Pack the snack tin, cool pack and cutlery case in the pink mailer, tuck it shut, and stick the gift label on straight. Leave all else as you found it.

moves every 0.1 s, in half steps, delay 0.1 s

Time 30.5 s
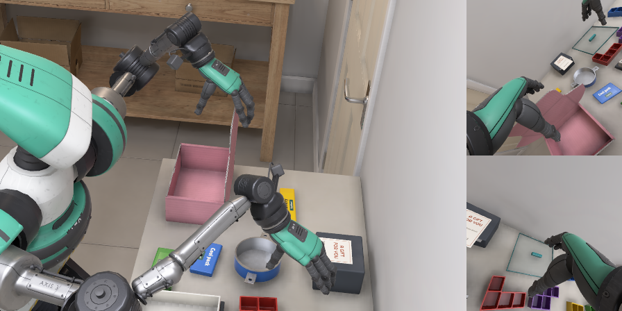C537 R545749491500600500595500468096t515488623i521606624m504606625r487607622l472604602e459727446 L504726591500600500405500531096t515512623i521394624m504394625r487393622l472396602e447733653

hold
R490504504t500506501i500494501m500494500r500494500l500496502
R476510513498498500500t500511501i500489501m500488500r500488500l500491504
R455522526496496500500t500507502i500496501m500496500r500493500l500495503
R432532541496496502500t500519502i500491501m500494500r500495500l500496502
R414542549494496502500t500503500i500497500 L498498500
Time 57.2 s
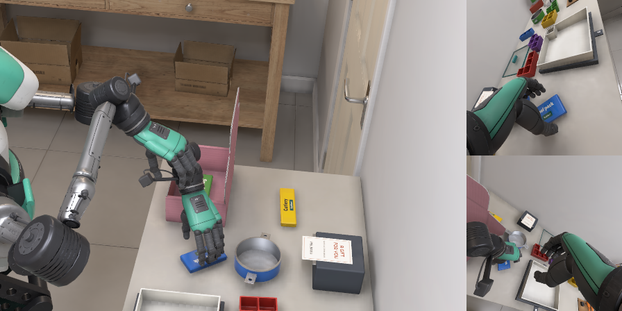C537 R479724532507600499599493485042t515518625i521575625m504576625r488576622l473578609e435707458 L491787544500600500452500588077t515499624i521407625m504407625r488406622l472405607e423745626

L498502494
L498508488500498500500e502494496
L498524488500496500500e502492496
L498538494e500502500
L498540498
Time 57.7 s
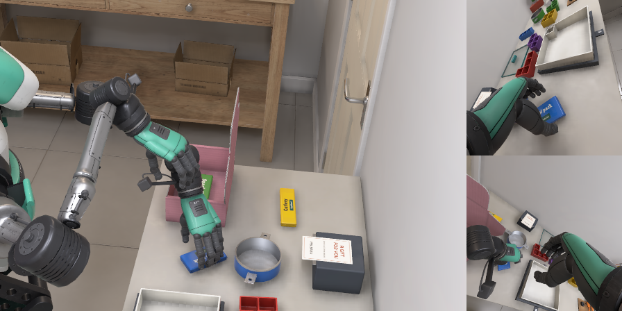C537 R479724532507600499599493485042t515518625i521575625m504576625r488576622l473578609e435707458 L491791542499600500451500587077t515499624i521407625m504407625r488406622l472405607e423744625

L498532502
L500516500
hold
hold
hold
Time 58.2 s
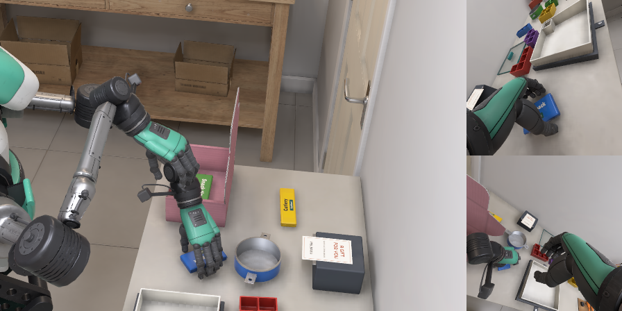C537 R479724533507600499599493485042t515518625i521575625m504576625r488576622l473578609e435707458 L491796542500600500451500587076t515499624i521407625m504408625r488406622l472405607e423747625

Lt500499500i500501500m500501500r500501500
Lt500493500i500506500m500507500r500507500l501505502
Lt500488500i500512500m500512500r500512500l501511502
Lt500488500i500512500m500512500r500512500l500511502
Lt500489500i500511500m500511500r500511500l500511500
Lt500495500i500502500m500501500r500505500l500505500
Lt500489499i500504500m500501500r500503500
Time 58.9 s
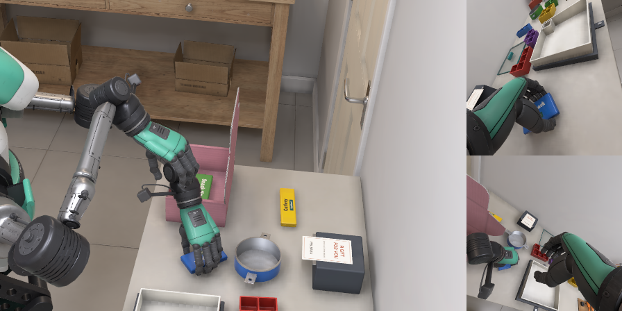C537 R479724532507600499599493485042t515518625i521575625m504576625r488576622l473578609e435707458 L491796542500600500451500587052t515488625i521420626m504421625r488422622l473420609e423747625

Lt501483497i500507499m500502499
Lt501484498
Lt500483497i500511498m500506499r500503499l500503500
Li500511499
Ll500503500
hold
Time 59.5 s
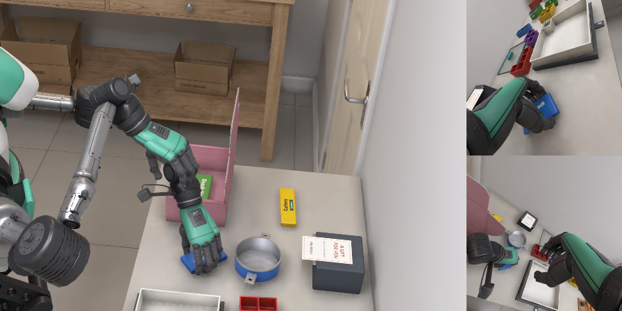C537 R479724532507600499599493485042t515518625i521575625m504576625r488576622l473578609e435707458 L491796542500600500451500587050t516486624i521421625m504421625r487422621l473424610e423747625

hold
L500490500
L500474502
L496446506500494498500
L489422514500486498500
L479412527500476500500e494446546
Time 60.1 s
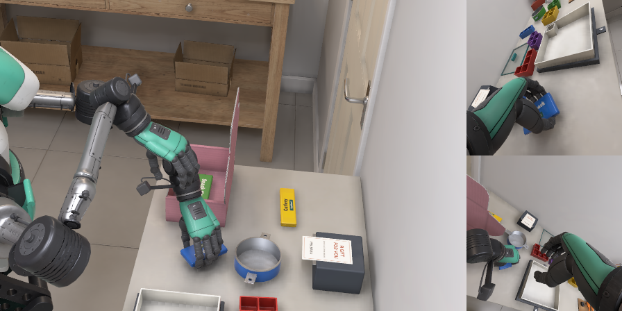C537 R480724532507600499599493485042t515518625i521575625m504576625r488576622l473578609e435707458 L490787543500600500447500585050t516486624i521421625m504421625r487422621l473424610e423742629

L472414539500468500500
L472424553500464500500
L478438563500462502500
L491456574500462502500t499482498
L499474584500462502500
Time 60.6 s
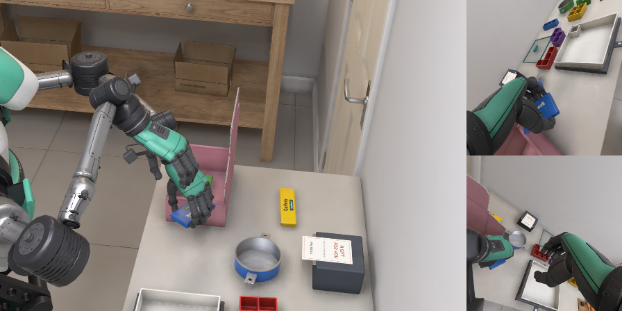C537 R479724532507600499599493485042t515518625i521575625m504576625r488576622l473578609e435707458 L484769558500600500423501564050t516486624i521421625m504421625r487422621l473424610e418731644

L506484594500462502500e468482557
L508488598500462500500e466484555
L512494598502462500500e468488547
L516502595502462502500e472496539
L524506595500462502500e473496533
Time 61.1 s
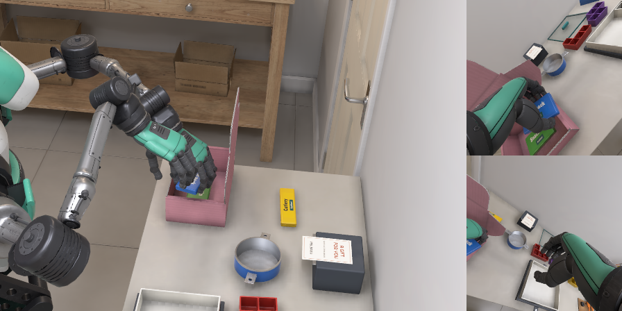C537 R479724533507600499599493485042t515518625i521575625m504576625r488576622l473578609e435707458 L486767582500600499406500534050t515486624i521421625m504421625r487422621l473424610e410728657

L530512595500462500500
L527512579502468500500
L518512555502478500500
L511504530502488500500
hold
